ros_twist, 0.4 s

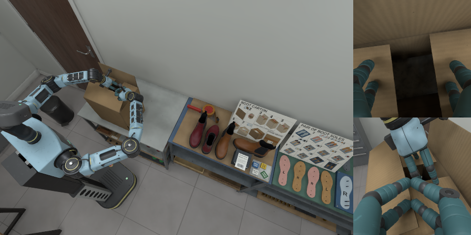R 558 2 435, 4 86 -51, 100 -4 0, 0, tips 19 -8 130, 19 5 130, -19 5 131, -19 -9 129. L 600 128 371, 42 1 -91, 4 -100 1, 108, tips 18 62 131, 19 -62 131, -19 -62 131, -19 62 132. Base. Camera 221 -746 1482, 36 27 -89, 60 -80 0

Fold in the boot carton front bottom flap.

right_twist: {linear: {x: -0.165, y: -0.013, z: 0.077}, angular: {x: -0.01, y: -0.01, z: -0.13}}
right_gripper: {position: 0.000}
right_thumb: {thumb_x: 0.000, thumb_y: 0.000, thumb_z: 0.000}
right_index: {index_x: 0.000, index_y: 0.000, index_z: 0.000}
right_middle: {middle_x: 0.000, middle_y: 0.004, middle_z: -0.001}
right_ring: {ring_x: 0.000, ring_y: 0.000, ring_z: 0.000}
left_twist: {linear: {x: 0.000, y: -0.001, z: 0.000}, angular: {x: 0.00, y: 0.00, z: 0.00}}
left_gripper: {position: 0.108}
left_thumb: {thumb_x: 0.000, thumb_y: 0.000, thumb_z: 0.000}
left_index: {index_x: 0.000, index_y: 0.000, index_z: 0.000}
left_middle: {middle_x: 0.000, middle_y: -0.001, middle_z: -0.003}
left_ring: {ring_x: 0.000, ring_y: 0.002, ring_z: -0.003}
cmd_vel: {linear: {x: 0.000, y: 0.000}, angular: {z: 0.000}}
